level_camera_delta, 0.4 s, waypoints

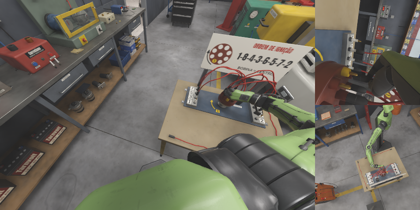R 480 534 472, -2 44 90, -100 -5 1, 0, tips 6 53 116, 15 61 126, 6 45 63, -10 43 56. Base. Head -18 56. Camera 700, 0 83 56, 100 0 0

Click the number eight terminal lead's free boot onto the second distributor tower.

R504506494498498499500t509490504i502487495m500497505r500498506 B500500500
